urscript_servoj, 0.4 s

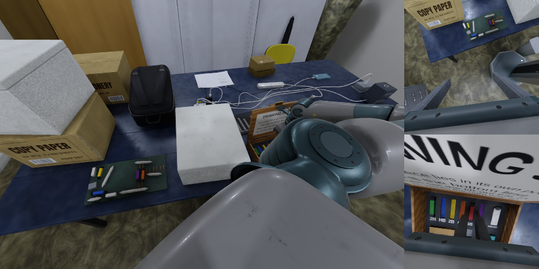R joints 97 125 -127 114 -107 64 -157, 142 -666 782, 0 0 -100, -48 -88 0, 17. L joints 108 94 -84 136 108 -90 -1, 373 414 1114, 21 -21 -95, -71 -70 0, 128. Torso joints 731. Base. Head -45 52. Camera 105 -54 1449, 44 -44 -78, -70 -71 0
servoj([1.6858, 2.1802, -2.2115, 1.9852, -1.8730, 1.1089, -2.7458]) # right
rq_move(220) # right
servoj([1.8888, 1.6486, -1.4625, 2.3752, 1.8765, -1.5734, -0.0193]) # left
rq_move(0) # left
set_torso([0.731])
set_base([0.000, 0.000, 0.0000])
set_head([-0.7786, 0.9014])

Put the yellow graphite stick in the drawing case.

servoj([1.6368, 2.1907, -1.9474, 2.1476, -1.7810, 1.3235, -2.6532]) # right
servoj([1.8874, 1.6487, -1.4639, 2.3754, 1.8747, -1.5716, -0.0198]) # left
set_base([0.000, 0.000, -0.0001])
set_head([-0.7760, 0.8990])
